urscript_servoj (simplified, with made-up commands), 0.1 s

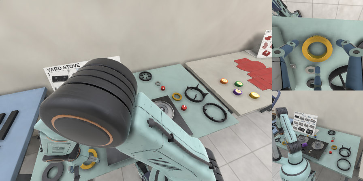R joints -55 30 113 -16 32 16, 234 375 34, 0 0 -100, 61 79 0, 114, tips 0 -65 147, 56 32 147, -56 32 147. Torso joints 220. Base. Head -28 49. Camera 44 174 684, 58 -30 -76, -46 -89 0
servoj([-0.9548, 0.5322, 1.9694, -0.2721, 0.5547, 0.2714])
rq_move(51)
set_thumb([0.000, -0.065, 0.147])
set_index([0.056, 0.032, 0.147])
set_middle([-0.056, 0.032, 0.147])
set_torso([0.220])
set_base([0.000, 0.000, 0.0000])
set_head([-0.4832, 0.8630])

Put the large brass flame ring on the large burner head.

servoj([-0.9499, 0.5515, 1.9707, -0.2811, 0.5338, 0.2775])
set_middle([-0.057, 0.032, 0.147])
